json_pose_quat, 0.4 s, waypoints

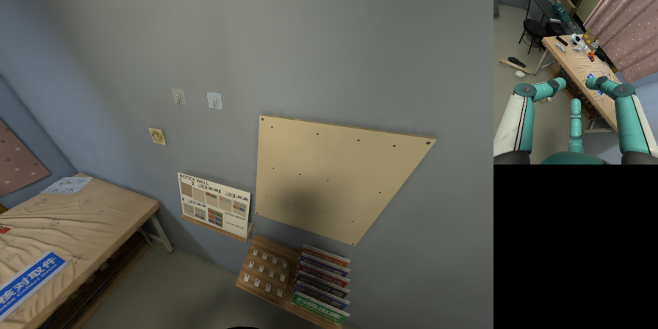R -48 450 447, 6 92 -38, 99 0 16, 37, tips 0 -27 152, 23 14 152, -23 13 152. Base. Head -3 36. Camera 119 -5 945, 80 -5 -60, -6 -100 0
{"arm": {"position": [-0.048, 0.450, 0.447], "rotation": [0.344, -0.555, -0.616, -0.440], "gripper": 0.037, "thumb": [0.000, -0.027, 0.152], "index": [0.023, 0.014, 0.152], "middle": [-0.023, 0.013, 0.152]}, "base": [0.000, 0.000, 0.000], "head": [-0.057, 0.636]}

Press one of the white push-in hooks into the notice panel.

{"arm": {"position": [-0.049, 0.450, 0.447], "rotation": [0.344, -0.555, -0.616, -0.441], "gripper": 0.038, "thumb": [0.000, -0.027, 0.153], "index": [0.023, 0.013, 0.153], "middle": [-0.023, 0.013, 0.153]}, "base": [0.000, 0.000, -0.052]}
